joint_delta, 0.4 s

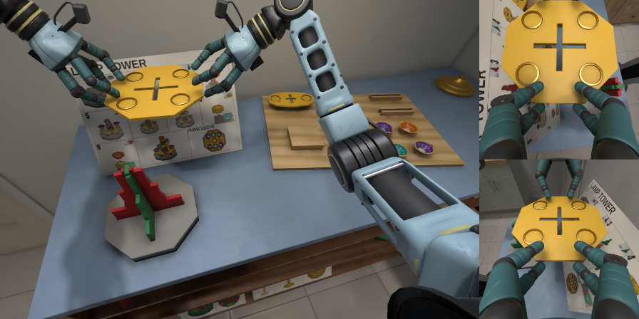R joints 63 14 -17 72 79 -98 43, 592 -68 1082, 9 81 -58, 99 -11 0, 43, tips 19 -30 131, 19 30 131, -19 30 131, -19 -30 131. L joints 91 13 -44 34 81 -108 18, 616 127 1078, -5 -49 -87, -99 11 0, 44, tips 19 30 131, 19 -30 131, -19 -30 131, -19 30 131. Torso joints 650. Base. Head -15 49. Camera 130 -21 1346, 63 -17 -76, -27 -96 0

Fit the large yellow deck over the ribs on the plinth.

R417497497651506505567501t500500500i500500500m500499500r500501500 L372674512849598504664499t500500500i500500500m500500500r500499500 T499 B500500500
